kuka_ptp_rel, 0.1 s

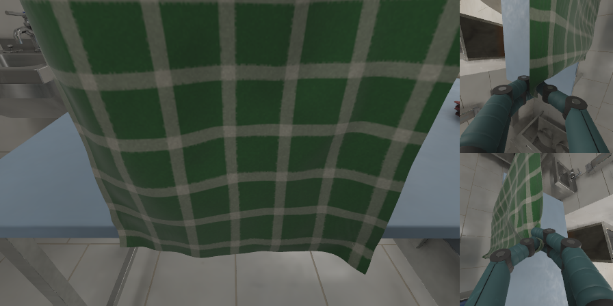R joints 84 93 -39 134 109 -55 58, 369 -127 1232, 48 62 -63, 79 0 61, 0, tips 0 1 144, 12 0 146, -12 7 149. L joints 134 78 -82 133 99 -81 84, 370 145 1233, 61 -6 -79, -79 0 -61, 0, tips 0 7 146, 12 0 147, -12 -5 147. Torso joints 489. Base. Head 0 34. Camera 196 0 1065, 83 0 -57, 0 -100 0

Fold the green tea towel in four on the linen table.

R: PTP_REL {A1 -0.45, A2 0.47, A3 -0.16, A4 1.25, A5 -0.65, A6 0.54, A7 1.29}
L: PTP_REL {A1 -0.78, A2 1.00, A3 0.24, A4 1.27, A5 -0.02, A6 1.19, A7 0.20}
